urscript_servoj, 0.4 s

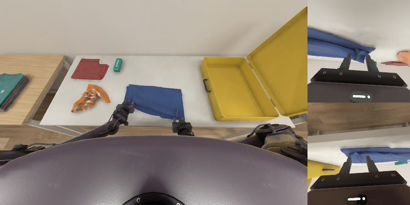R joints 30 48 -117 112 72 -50 46, 348 -170 51, 76 0 -65, 1 100 0, 45. L joints 4 46 -59 104 27 -41 48, 474 186 50, 76 -1 -65, 1 100 0, 45. Torso joints 823. Base. Head 0 62. Camera 117 0 735, 47 0 -88, 0 -100 0
servoj([0.5289, 0.8423, -2.0422, 1.9540, 1.2513, -0.8673, 0.8105]) # right
rq_move(152) # right
servoj([0.0700, 0.8075, -1.0284, 1.8213, 0.4792, -0.7217, 0.8403]) # left
rq_move(152) # left
set_torso([0.823])
set_base([0.000, 0.000, 0.0000])
set_head([-0.0005, 1.0816])

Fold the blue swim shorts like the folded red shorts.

servoj([0.5938, 1.0377, -1.9543, 2.1508, 0.8727, -0.9873, 0.9979]) # right
rq_move(135) # right
servoj([0.0120, 0.9141, -0.8631, 1.9905, 0.1318, -0.8982, 1.0514]) # left
rq_move(135) # left
